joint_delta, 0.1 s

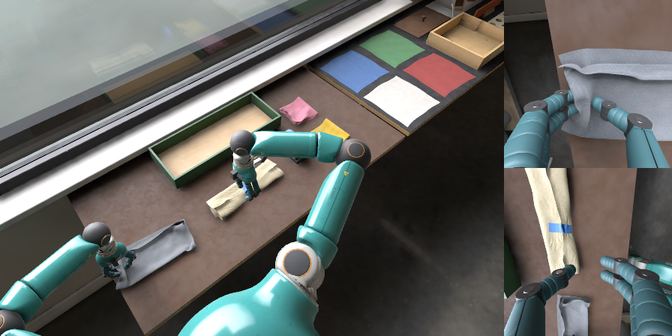R joints 112 99 -76 119 -75 88 46, 433 -328 161, 0 1 -100, -100 0 0, 36, tips 0 -27 146, 12 26 147, -12 26 147. L joints 111 54 -89 96 -88 76 -30, 524 123 16, -1 2 -100, -11 -99 -2, 14, tips 0 14 144, 12 -17 146, -12 -17 146. Torso joints 376. Base. Camera -88 33 1119, 48 -36 -80, -62 -78 -2

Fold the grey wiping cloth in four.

R500500500500500500500501t500500500i500500500m500500500 L499495499497500499501487t500493498i500508498m500508498 B500500500
